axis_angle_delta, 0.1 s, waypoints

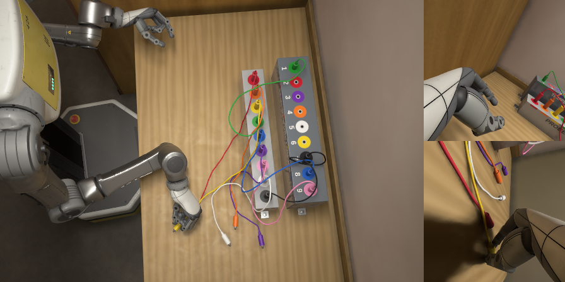R 352 -409 14, -51 -49 -71, 69 -72 1, 4, tips 16 37 134, 16 66 137, 7 47 80, -11 44 71. L 415 156 160, 54 -67 -50, -78 -63 0, 12, tips 15 -30 134, 17 -71 135, 7 -47 80, -11 -44 71. Base. Camera 443 -519 1460, 4 24 -97, 98 -18 -1

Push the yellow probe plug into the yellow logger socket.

right position: -0.1 0.0 -0.2; rotation: 0.86 0.45 0.22 0.5; gripper: 0.0; thumb: 0.0 0.6 -0.2; index: 0.2 -1.3 -0.4; middle: 0.0 -0.1 -0.1; ring: 0.0 0.0 -0.1
left position: 0.0 -0.1 0.0; rotation: 0.87 -0.15 0.47 0.4; gripper: 1.2; thumb: 0.0 -0.1 0.0; index: 0.0 0.0 0.0; middle: 0.0 0.0 -0.1; ring: 0.0 0.0 0.0
base: 0.0 0.1 0.0
